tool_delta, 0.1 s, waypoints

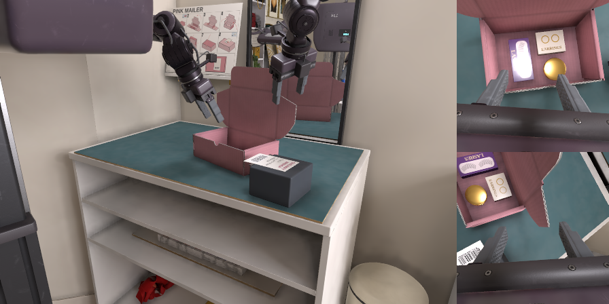R 163 112 825, 2 88 47, 85 -27 46, 72. L -45 189 901, 43 87 25, 53 -2 -85, 67. Base. Camera 343, 0 32 95, 100 -1 0

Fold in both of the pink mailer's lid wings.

R507511513500500500500 L521461488488507535503 B500500500
